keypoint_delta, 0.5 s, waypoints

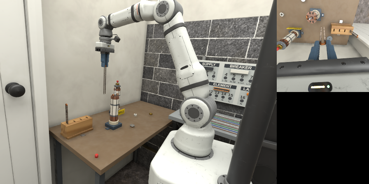R -192 54 865, 0 100 0, -48 0 -88, 17. Base. Camera 450, 2 23 97, 100 -9 0

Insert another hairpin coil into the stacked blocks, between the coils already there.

R519496514500499491498499506 B500500500
